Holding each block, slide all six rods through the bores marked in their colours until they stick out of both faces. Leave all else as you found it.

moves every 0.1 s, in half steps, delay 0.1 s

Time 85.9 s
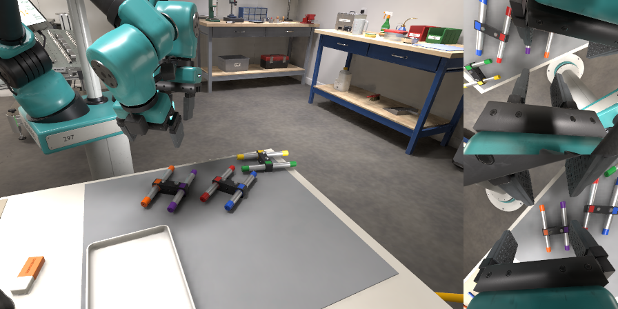C529 R461570388510589544598500478094 L471564402496598480402501521040

hold
hold
hold
hold
hold
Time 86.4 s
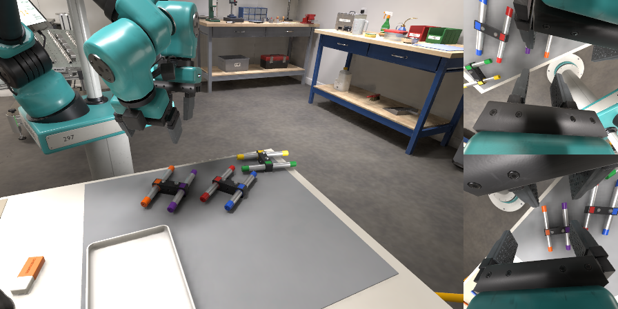C529 R460569388510589544598500478094 L471564402496598480402501521040

hold
hold
hold
hold
hold
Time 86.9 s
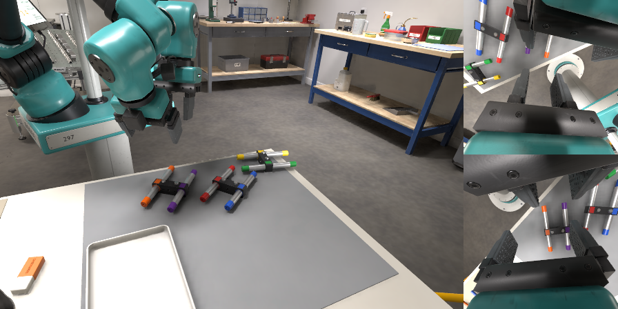C529 R460569388510589544598500478094 L471564402496598480402501521040

done
